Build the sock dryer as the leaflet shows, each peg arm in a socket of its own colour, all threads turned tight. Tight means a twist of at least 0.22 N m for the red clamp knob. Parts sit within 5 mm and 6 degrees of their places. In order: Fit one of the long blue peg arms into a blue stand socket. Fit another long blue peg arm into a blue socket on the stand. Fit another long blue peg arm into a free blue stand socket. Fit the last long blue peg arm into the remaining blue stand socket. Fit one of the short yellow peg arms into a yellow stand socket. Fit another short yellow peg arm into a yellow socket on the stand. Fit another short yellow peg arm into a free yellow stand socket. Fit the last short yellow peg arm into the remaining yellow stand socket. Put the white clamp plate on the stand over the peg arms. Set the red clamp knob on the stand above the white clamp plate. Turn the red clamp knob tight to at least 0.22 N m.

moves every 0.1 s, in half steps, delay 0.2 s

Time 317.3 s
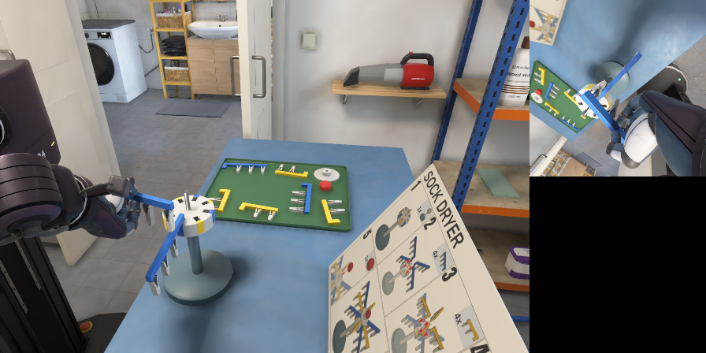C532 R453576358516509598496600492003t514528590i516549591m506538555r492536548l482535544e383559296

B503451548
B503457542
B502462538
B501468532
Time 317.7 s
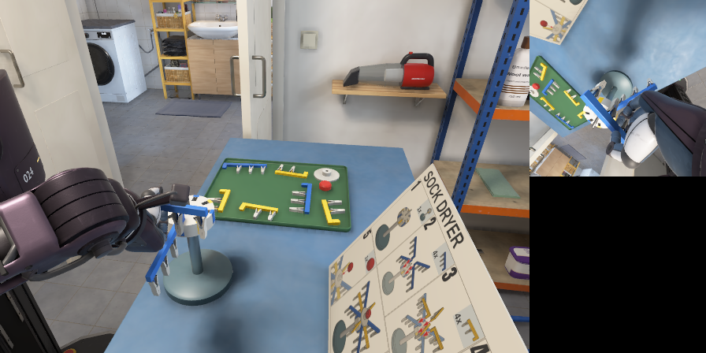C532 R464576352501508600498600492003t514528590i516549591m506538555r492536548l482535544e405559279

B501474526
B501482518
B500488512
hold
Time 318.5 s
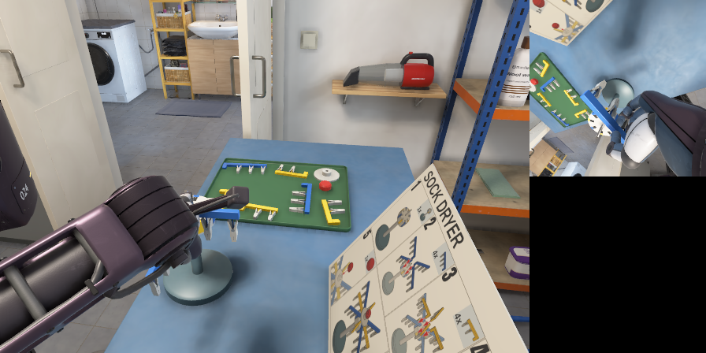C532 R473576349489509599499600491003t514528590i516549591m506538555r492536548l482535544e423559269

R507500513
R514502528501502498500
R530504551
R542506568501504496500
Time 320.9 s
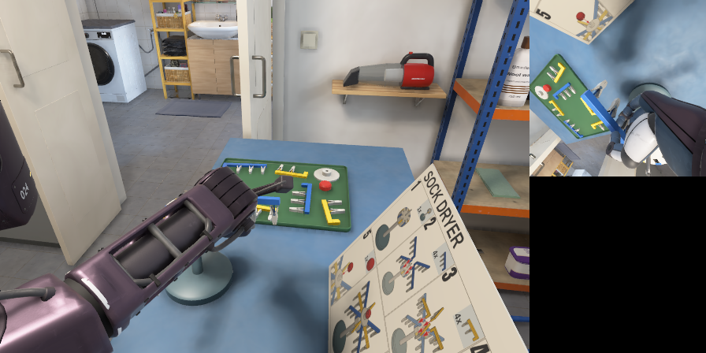C532 R489588374494509599502600492003t514528590i516549591m506538554r492536548l482535544e445562282

R497504503504498495500
R497508501
R497510501
R499512502
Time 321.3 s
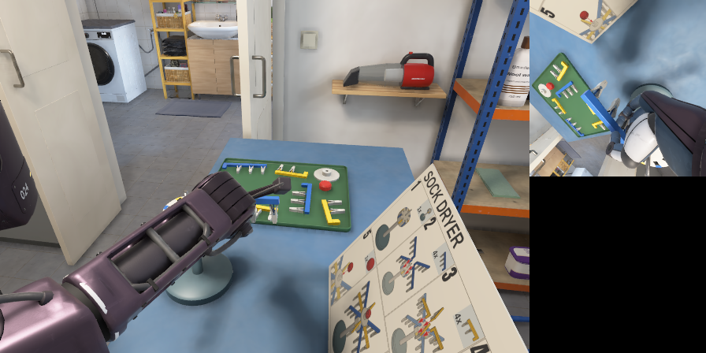C532 R488589374492506600505600494003t514528590i516549591m506538554r492536548l482535544e444562282

R499510502
R499510502
R497506501
hold
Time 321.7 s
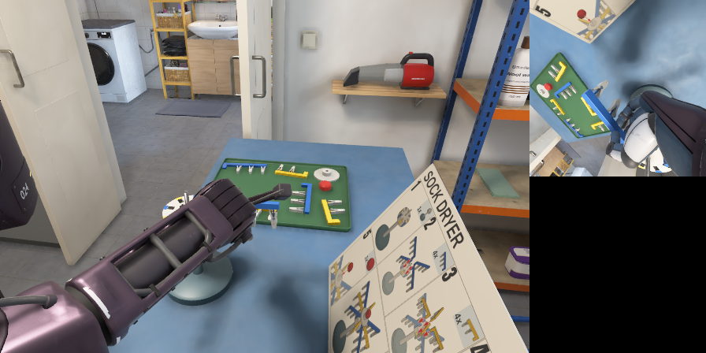C532 R489591374492506600505600494003t514528590i516549591m506538554r492536548l482535544e444563282

hold
hold
R499502502
R499504502
R499508502
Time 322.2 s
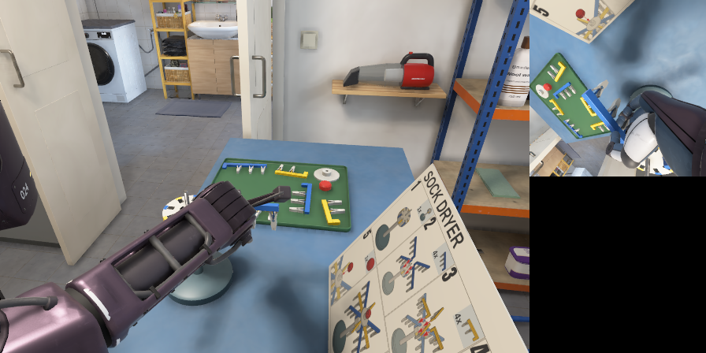C532 R488592374492506600505600494003t514528590i516549591m506538554r492536548l482535544e444563282

R499512502
R499512502
R499508502
hold
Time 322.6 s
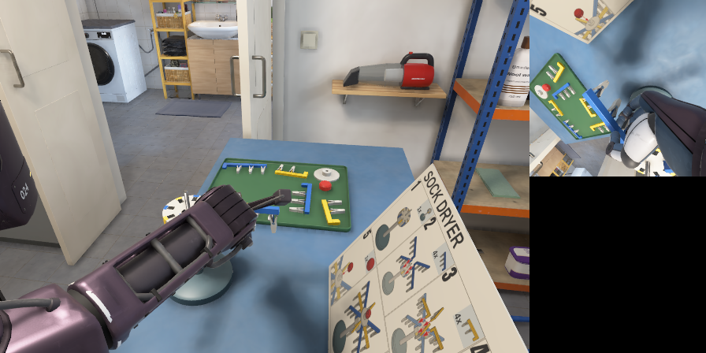C532 R489593374492506600505600494003t514528590i516549591m506538554r492536548l482535544e445563282

Rt500503499i500497499
Rt500501500i500499500
Rt500499500i500501500
Rt500497500i500503500
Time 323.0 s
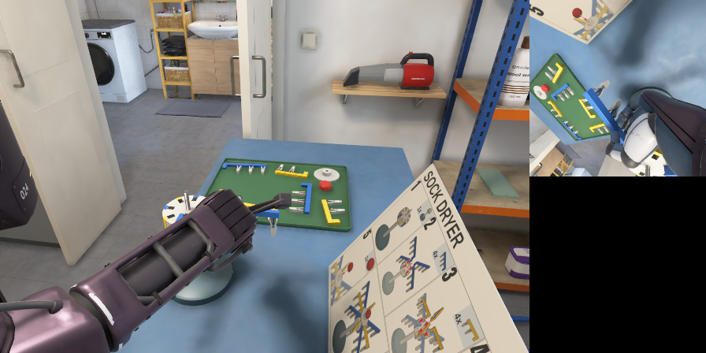C532 R489594374492506600505600494003t514528590i515549591m506538554r492536548l482535544e445564282

Rt500494501i500505500
Rt500494500i499507500m500499504r500498502l500500502
Rt500497500i499505500m500499506r500498503l500498504
Rm500499506r500498503l500499503
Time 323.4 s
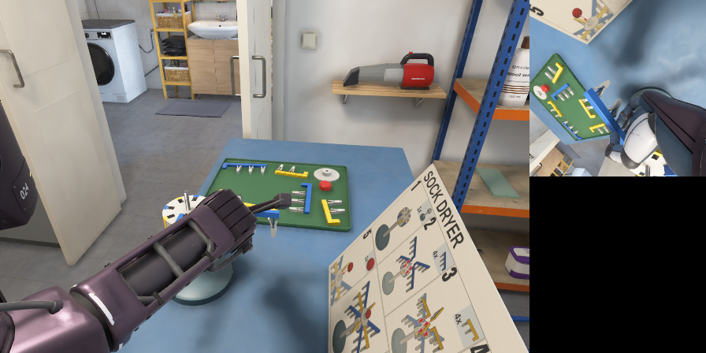C532 R489594374492506600505600494007t514525591i515552592m506538554r492536548l482535544e445564282

Rm500500504r500500505l500500502
Rl500500501
Rm500500502l500500501
Rr500500502l500500501
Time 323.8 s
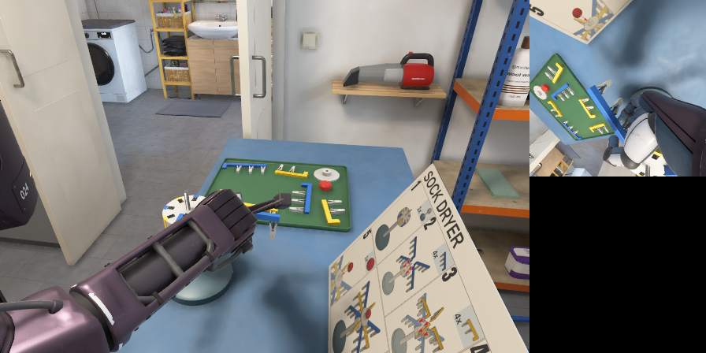C532 R489594374492506600505600494012t514522591i514557592m506536561r492533552l482534547e445564282

Rl500500501
Rl500499502
R499500497
R499500491
R500490481
R501474471
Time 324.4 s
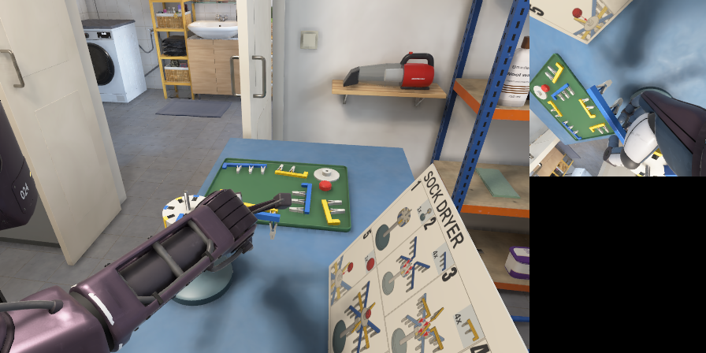C532 R489594374492506600505600494012t514522591i514557592m506536563r492534556l482533549e444564282

R497450463
R492428460497502503500
R480426452492508506500
R464442436486512512500
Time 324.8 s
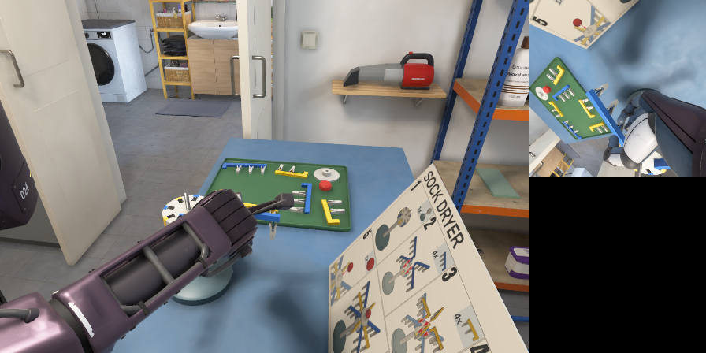C532 R489590368493506600505600494012t514522591i514557592m506536563r492534556l482533550e441562279

R449468415480518517500
R438490399473520521500
R442502406473518519500
R458504434479512514500
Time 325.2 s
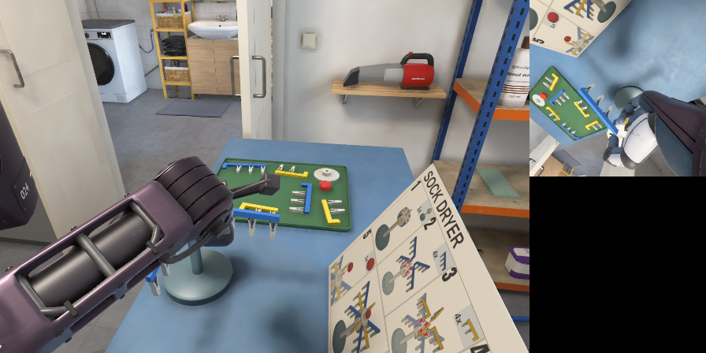C532 R483578355500515599497599485012t514522591i514557592m506536563r492534556l482533550e432559273

R473504458486508510500
R479504466489506509500e471492493
R481504467489506509500
R479502466487506507500
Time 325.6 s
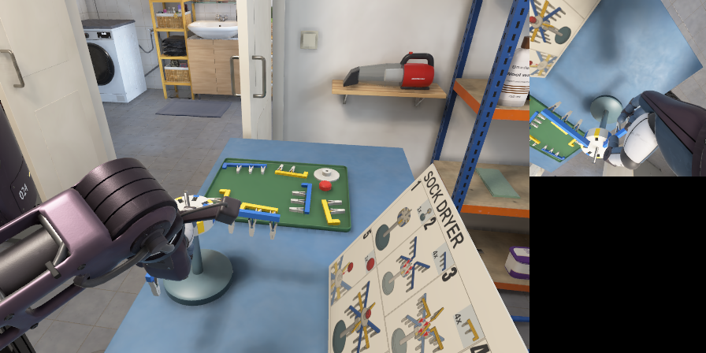C532 R475579339508530595485595472012t514522591i514557592m506536563r492534556l482533550e420558268

R476502463485506508500e460448494
R462504440477508514500e442410498
R449504417469512518500e429384511
R439504401462514522500e425370527
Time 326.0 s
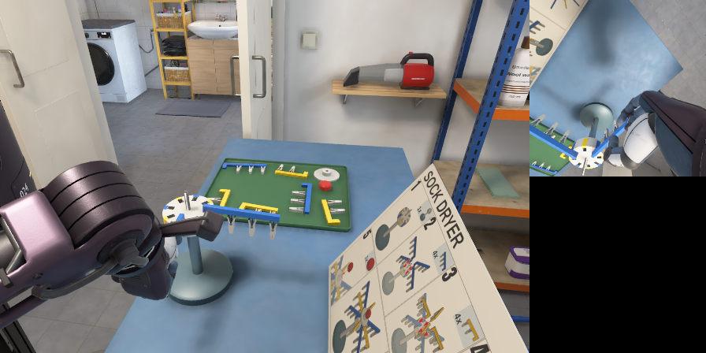C532 R471580332510538592479591465012t514522591i514557592m506536563r492534556l482533550e413552266

R436504396457512524500e439372541
R436506392454510525500e455378555
R438508390452508527500e475384567
R437510388452508527500e499386584
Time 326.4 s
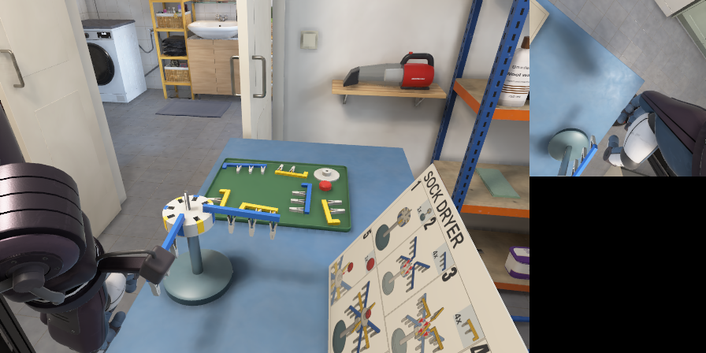C532 R459582312511561579463576447012t514522591i514557592m506536563r492534556l482533550e399528271

R438508390449506528500e517406579
R438508390449502528500e524438558
R436510390449500530500
R439510393449498530500
